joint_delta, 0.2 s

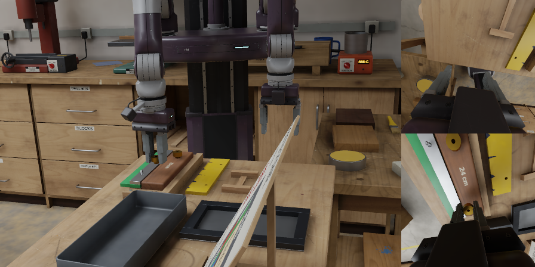R joints -3 51 30 74 0 25 -156, 492 -168 83, 0 0 -100, 36 93 0, 25. L joints -6 36 34 106 3 3 -13, 365 155 105, 0 0 -100, -27 -96 0, 75. Torso joints 886. Base. Camera 1640 -25 478, -96 -3 -28, -1 100 -5

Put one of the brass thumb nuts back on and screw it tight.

R537479495511499517464491 L500500500499501501499500 B500500500
